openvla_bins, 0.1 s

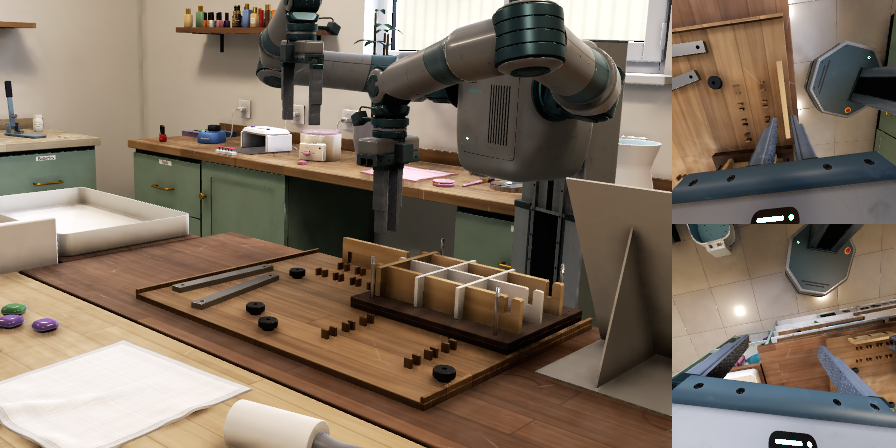R -79 -238 1828, -2 98 21, 46 20 -87, 128. L 95 3 1541, -2 98 20, 66 -14 74, 24. Base. Camera 425, 3 -98 -21

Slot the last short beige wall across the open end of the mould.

128 128 128 128 128 128 255 128 130 128 128 128 129 48 128 128 128
